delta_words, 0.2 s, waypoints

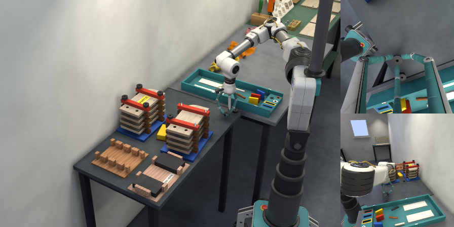R 311 1404 2020, 0 100 0, -4 0 100, 26, tips 0 -20 199, 17 9 199, -17 10 199. Base. Camera 1437, 0 57 82, 100 0 0

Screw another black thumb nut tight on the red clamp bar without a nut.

R left 15 up 48 near 19 ccw 20 close 15t500509498i488493496m513492496 B500500500
